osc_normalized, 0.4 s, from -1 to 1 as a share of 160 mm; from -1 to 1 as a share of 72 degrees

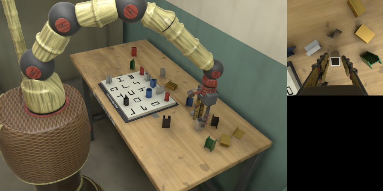R 685 -229 60, 0 0 -100, -8 -100 0, 43. Base. Camera 70 -939 876, 32 72 -61, 93 -37 4

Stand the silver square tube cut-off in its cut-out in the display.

[-0.005, 0.003, -0.014, 0.000, 0.000, 0.000, 0.90, 0.000, 0.000, 0.000]
